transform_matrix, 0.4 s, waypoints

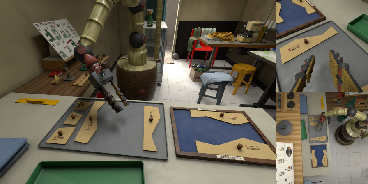R 614 -209 100, 54 47 -70, 66 -75 0, 36. Camera 1080 -238 470, -81 19 -55, 23 97 -1
matrix: 0.526 0.659 0.537 0.614 0.461 -0.752 0.472 -0.209 0.715 -0.001 -0.699 0.100; gripper: 0.036

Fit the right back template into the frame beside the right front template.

matrix: 0.546 0.631 0.551 0.585 0.441 -0.776 0.452 -0.351 0.712 -0.004 -0.702 0.087
